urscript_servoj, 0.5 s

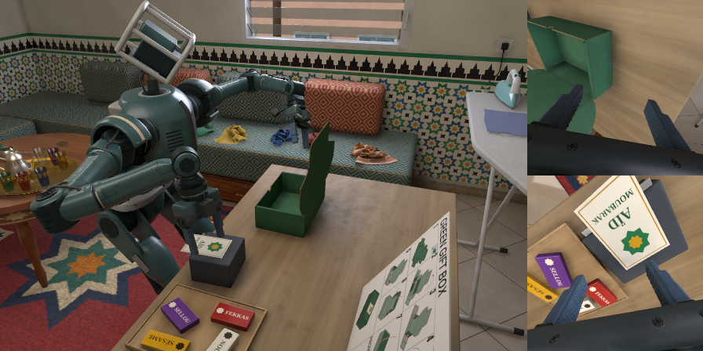R joints 73 79 -59 119 -96 98 -123, 403 -368 125, 20 -6 -98, 31 95 1, 76. L joints 96 77 -89 113 113 -59 25, 453 243 144, 30 -58 -76, 22 82 -53, 80. Torso joints 288. Base. Camera 837 -1051 725, -34 82 -47, 93 37 -2
servoj([1.2804, 1.3716, -1.0244, 2.0850, -1.6704, 1.7056, -2.1516]) # right
rq_move(78) # right
servoj([1.6714, 1.3399, -1.5574, 1.9803, 1.9684, -1.0313, 0.4403]) # left
rq_move(69) # left
set_torso([0.288])
set_base([0.000, 0.000, 0.0000])

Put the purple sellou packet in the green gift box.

servoj([1.2219, 1.5521, -1.0035, 1.8252, -1.6642, 1.6190, -2.4288]) # right
servoj([1.6721, 1.3376, -1.5586, 1.9803, 1.9641, -1.0327, 0.4445]) # left
